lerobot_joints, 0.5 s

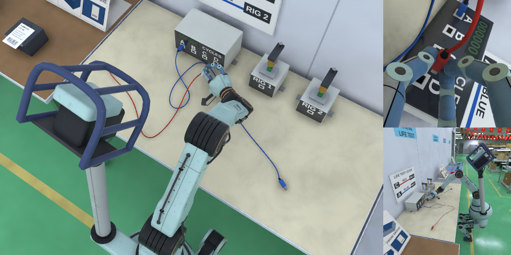R joints -3 24 103 107 60 -139, 607 240 62, 47 85 -21, 15 16 98, 7, tips 0 -20 154, 3 4 141, -8 5 146. Torso joints 49. Base. Camera -175 -239 1355, 37 26 -89, 56 -83 -2
{"j1.pos": -3.0, "j2.pos": 24.3, "j3.pos": 102.8, "j4.pos": 107.4, "j5.pos": 60.1, "j6.pos": -139.1, "grip.pos": 5, "thumb_x.pos": 0.0, "thumb_y.pos": -19.9, "thumb_z.pos": 153.6, "index_x.pos": 2.5, "index_y.pos": 3.5, "index_z.pos": 141.4, "middle_x.pos": -8.3, "middle_y.pos": 4.7, "middle_z.pos": 145.9, "t1.pos": 48.9, "forward.pos": 0.0, "left.pos": 0.0, "turn_left.pos": 0.0}

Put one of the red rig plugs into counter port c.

{"j1.pos": -7.2, "j2.pos": 27.5, "j3.pos": 98.7, "j4.pos": 109.1, "j5.pos": 56.9, "j6.pos": -139.2, "grip.pos": 0, "thumb_x.pos": 0.0, "thumb_y.pos": -9.8, "thumb_z.pos": 150.3, "index_x.pos": -3.6, "index_y.pos": -1.9, "index_z.pos": 136.5, "middle_x.pos": -1.0, "middle_y.pos": 0.0, "middle_z.pos": 141.7, "t1.pos": 48.9, "forward.pos": 0.0, "left.pos": 0.0, "turn_left.pos": 0.0}
